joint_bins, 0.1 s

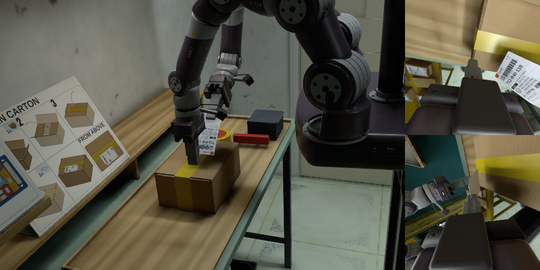R joints 18 48 7 116 -107 -62 99, 407 -105 243, 9 86 -50, -6 -50 -86, 0. L joints -21 26 41 85 0 29 16, 423 50 183, -1 1 -100, -10 -99 -1, 0. Torso joints 789. Base. Camera 69 1061 740, 28 -87 -41, -96 -26 -9

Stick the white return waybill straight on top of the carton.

127 128 128 128 129 128 128 1 128 128 128 128 128 128 128 0 128 128 128 128
